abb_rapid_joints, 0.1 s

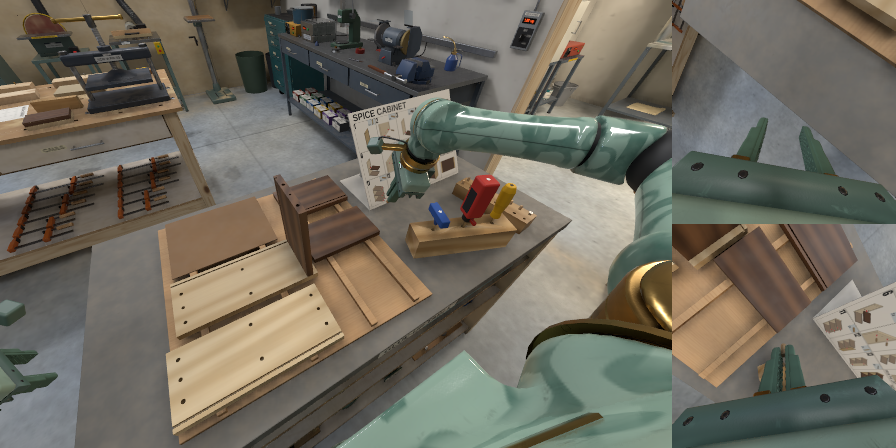R joints 85 78 -84 115 99 -85 0, 464 -394 1048, 35 -1 -94, 84 -44 32, 6. L joints 54 64 -63 111 79 -83 4, 486 328 953, 37 -2 -93, -85 -41 -33, 45. Torso joints 389. Base. Head -30 45. Camera 119 -41 1428, 61 -35 -71, -50 -87 0
T_ROB_R: MoveAbsJ [85.3,77.9,-84.1,114.5,98.6,-85.4,0.0], vmax, fine, tool0;
T_ROB_R: g_MoveTo 6.0;
T_ROB_L: MoveAbsJ [53.8,63.6,-62.6,110.7,79.5,-83.2,4.4], vmax, fine, tool0;
T_ROB_L: g_MoveTo 44.8;
Set_torso [388.8];
Set_base [0.0,0.0,0.0];
Set_head [-30.1,45.0];

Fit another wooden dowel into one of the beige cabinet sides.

T_ROB_R: MoveAbsJ [87.0,76.0,-84.1,123.0,102.0,-93.0,13.1], vmax, fine, tool0;
T_ROB_R: g_MoveTo 0.0;
Set_base [0.0,0.1,0.0];
Set_head [-29.9,45.0];
